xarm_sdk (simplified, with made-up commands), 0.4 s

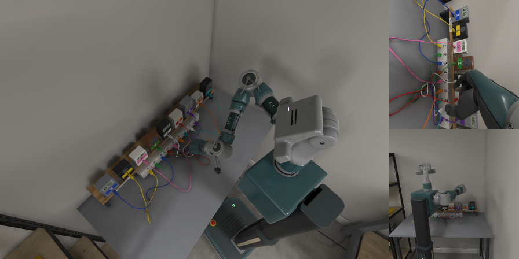R 420 63 191, 50 -32 -81, 55 83 1, 28, tips 15 17 124, 15 76 126, 7 43 74, -10 41 66, -22 39 60. Base. Camera 30 368 1119, 44 -33 -83, -60 -80 0
arm.set_servo_cartesian([420.4, 63.5, 191.4, 179.0, 36.3, 145.9])
arm.set_gripper_position(245)
arm.move_thumb(15.1, 17.3, 124.0)
arm.move_index(14.8, 76.4, 125.6)
arm.move_middle(6.6, 43.5, 74.3)
arm.move_ring(-9.9, 40.6, 66.4)
arm.move_little(-21.6, 38.7, 59.7)
base.move(0.0, 0.0, 0.0)

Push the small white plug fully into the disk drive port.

finish()
